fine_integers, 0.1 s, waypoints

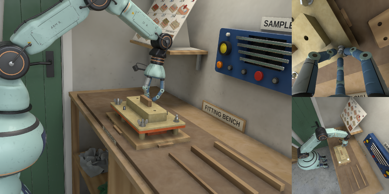R 536 19 108, -20 -9 -98, 87 44 -21, 21, tips 0 -18 147, 17 9 147, -16 9 147. Base. Camera -24 -1071 475, 43 86 -29, 90 -43 6
53564,1939,10753,-15740,-25634,2700,2114,0,-1802,14661,1735,885,14687,-1579,907,14710,0,0,0

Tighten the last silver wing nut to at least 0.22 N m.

53210,1670,10880,-21822,-21316,3141,1965,0,-1924,14667,1537,914,14658,-1545,896,14697,6,-25,3
